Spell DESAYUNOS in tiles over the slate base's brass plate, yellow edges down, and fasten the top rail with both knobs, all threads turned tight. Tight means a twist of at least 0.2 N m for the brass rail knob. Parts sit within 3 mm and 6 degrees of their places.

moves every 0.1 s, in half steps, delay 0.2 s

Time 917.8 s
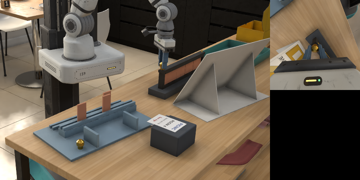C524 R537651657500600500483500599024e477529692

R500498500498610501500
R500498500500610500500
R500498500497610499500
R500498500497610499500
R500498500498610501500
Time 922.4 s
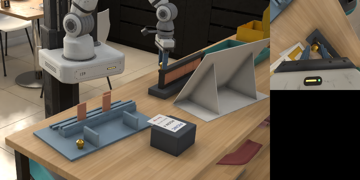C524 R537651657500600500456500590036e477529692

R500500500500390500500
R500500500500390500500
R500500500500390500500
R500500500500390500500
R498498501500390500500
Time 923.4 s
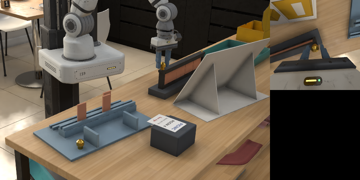C524 R537651657500600500424500434036e477529692

R500500500
hold
hold
hold
R500500500500544500500
R500500500500588500500
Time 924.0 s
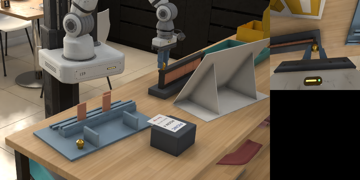C524 R537651657500600500433500426024e477529692

R500500500499610498500
R500500500499610498500
R500500500499610498500
R500500500500610500500
R500500500499610498500
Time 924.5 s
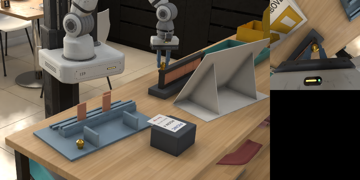C524 R537651657500600500400500504024e477529692

R500500500499610498500
R500500500499610498500
R500500500500610500500
R500500500498610501500
R500500500498610501500
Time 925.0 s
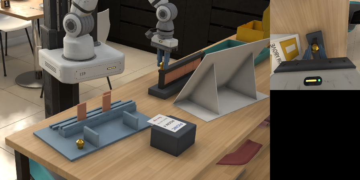C524 R537651657500600500447500585024e477529691

R500500500497610499500
R500500500497610499500
R500500500497610499500
R500500500500610500500
R500498500500610500500
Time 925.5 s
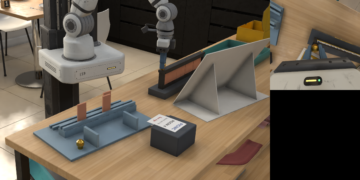C524 R537651657500600500540500591024e477529692

R500498500498610501500
R500498500498610501500
R500498500498610501500
R500498500498610501500
R500498500498610501500
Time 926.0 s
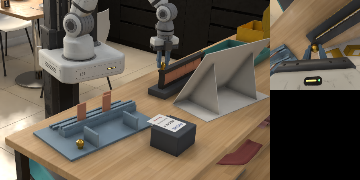C524 R537651657500600500598500518024e477529692

R500498500500610500500
R500498500499610498500
R500498500499610498500
R500498500498610501500
R500498500498612501500
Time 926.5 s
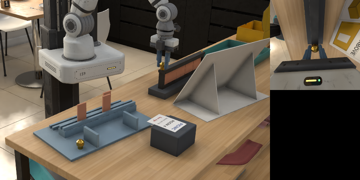C524 R537651657500600500570500429024e477529692

R500498500497612499500
R500498500499610498500
R500498500497602499500
R500498500498566501500
R500498500500528500512
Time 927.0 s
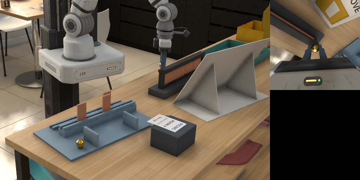C524 R537651657500600500482500402024e477529691

hold
hold
hold
hold
hold
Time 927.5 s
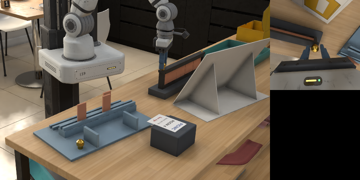C524 R537651657500600500470500405036e477529692

R500502500500454500500
R500502500500406500500
R500502500500384500500
R498500501500382500500
R498498501500382500500
R500498500500382500500
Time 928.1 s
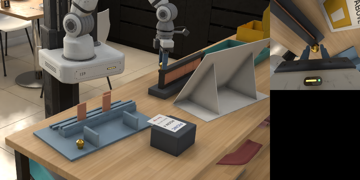C524 R537651657500600500531500405036e477529691

R500500500501382502500
R500500500501382502500
R500500500502382499500
R500500500502382499500
R500500500500382500500
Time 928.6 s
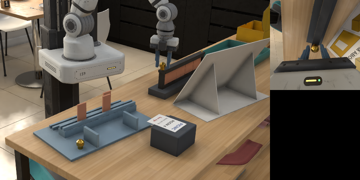C524 R537651657500600500599500490036e477529692

R500500500501382502500
R500498500501382502500
R500500500500384500500
R500500500500384500500
R498500501500382500500
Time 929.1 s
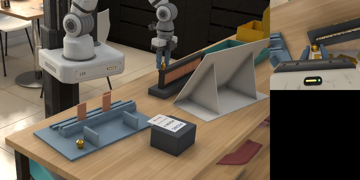C524 R537651657500600500559500581036e477529692

R500500500500382500500
R500500500500382500500
R500498500501382502500
R500498500501382502500
R500500500500382500500
